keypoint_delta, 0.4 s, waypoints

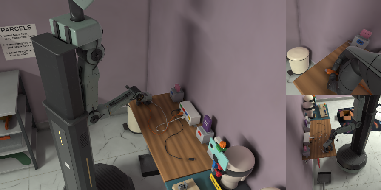R 17 1247 1547, -16 95 26, 81 -2 59, 2, tips 23 39 128, 25 67 130, 8 53 83, -13 49 75. Base. Camera 1244, 1 60 80, 100 -2 0

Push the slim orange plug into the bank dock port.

R500496498504500503497500498t500509497i502491496m500500495r500501496 B500500500
